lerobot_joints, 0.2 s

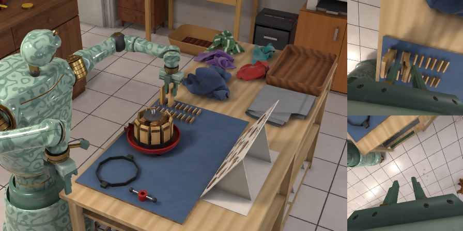R joints 144 52 -113 81 -115 130 -93, 536 -370 293, 0 1 -100, 95 -30 0, 34. L joints 122 90 -109 94 -126 111 58, 421 562 88, -1 0 -100, 100 0 -1, 32. Torso joints 218. Base. Camera 1311 -1154 1297, -37 73 -57, 89 46 1
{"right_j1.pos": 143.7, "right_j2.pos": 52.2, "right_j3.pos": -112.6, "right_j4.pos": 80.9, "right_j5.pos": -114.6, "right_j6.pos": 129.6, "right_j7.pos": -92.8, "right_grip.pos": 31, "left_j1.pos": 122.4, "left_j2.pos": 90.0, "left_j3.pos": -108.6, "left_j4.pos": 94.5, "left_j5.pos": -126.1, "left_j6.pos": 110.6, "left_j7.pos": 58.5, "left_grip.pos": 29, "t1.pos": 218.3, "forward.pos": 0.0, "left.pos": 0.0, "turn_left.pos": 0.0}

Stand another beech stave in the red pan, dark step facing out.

{"right_j1.pos": 143.7, "right_j2.pos": 52.2, "right_j3.pos": -112.6, "right_j4.pos": 80.9, "right_j5.pos": -114.6, "right_j6.pos": 129.6, "right_j7.pos": -92.8, "right_grip.pos": 31, "left_j1.pos": 122.4, "left_j2.pos": 90.1, "left_j3.pos": -108.5, "left_j4.pos": 94.6, "left_j5.pos": -126.1, "left_j6.pos": 110.7, "left_j7.pos": 58.5, "left_grip.pos": 0, "t1.pos": 218.3, "forward.pos": 0.0, "left.pos": -0.1, "turn_left.pos": 0.0}
